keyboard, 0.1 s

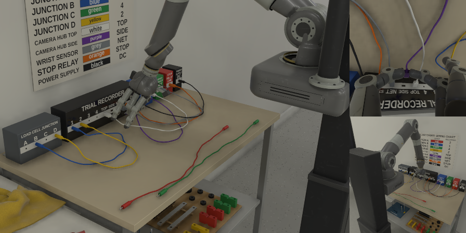R -137 697 1635, -34 94 7, -42 -8 -90, 9, tips 0 -19 159, 30 95 176, 0 13 161, -30 94 176. Base. Camera 761, 1 40 92, 100 -3 0

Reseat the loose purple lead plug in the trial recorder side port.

> d1 r3 s2 i1 e1 j1 x9
